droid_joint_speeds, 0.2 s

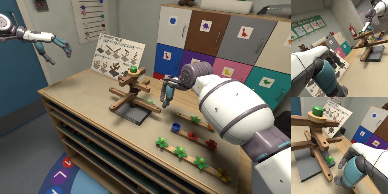R joints 128 45 -82 94 -90 61 -159, 837 -97 130, -10 16 -98, 84 54 0, 13, tips 21 34 153, 23 81 155, 9 54 93. L joints 132 83 -79 93 127 -54 -39, 747 487 243, 31 -29 -91, -66 62 -42, 74, tips 22 -11 153, 34 -105 155, 9 -105 155. Torso joints 270. Base. Camera 277 -255 572, 73 34 -59, 46 -88 7

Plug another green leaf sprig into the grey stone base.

[0.16, 0.28, -0.11, 0.61, -0.50, 0.18, 0.05, 0.89, 0.000, 0.000, 0.000, 0.000, 0.000, 0.000, 0.000, 0.000, 0.000, 0.00, 0.00, 0.00, 0.00, 0.00, 0.00, 0.00, 0.38, 0.000, 0.000, 0.000, 0.000, 0.000, 0.000, 0.000, 0.000, 0.000, 0.000, 0.000, 0.000, 0.00]
